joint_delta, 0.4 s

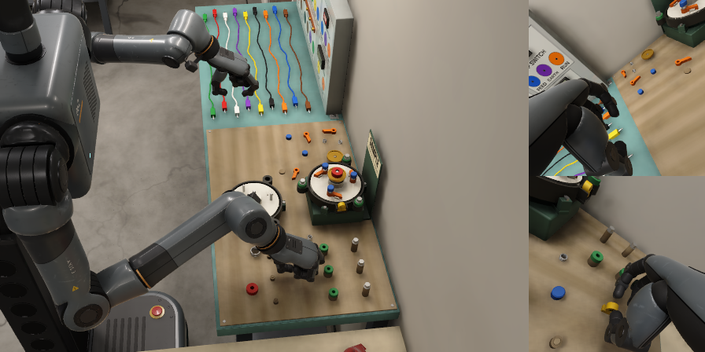R joints 0 13 -24 111 -9 -75 36, 526 -179 16, 0 0 -100, 99 -15 0, 8, tips 17 29 108, 25 63 109, 6 44 75, -13 40 67. L joints -20 45 -4 142 23 -75 32, 424 300 119, 1 0 -100, -100 -1 -1, 21, tips 17 -21 108, 26 -72 109, 6 -44 75, -13 -40 66. Torso joints 725. Base. Camera 367 -922 1148, 7 67 -74, 99 -10 1

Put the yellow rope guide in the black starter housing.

R500500500500500501500492t500506500i500495500m500500500r500500500 Lt500500500i500500500m500500499r500500500 B500500500
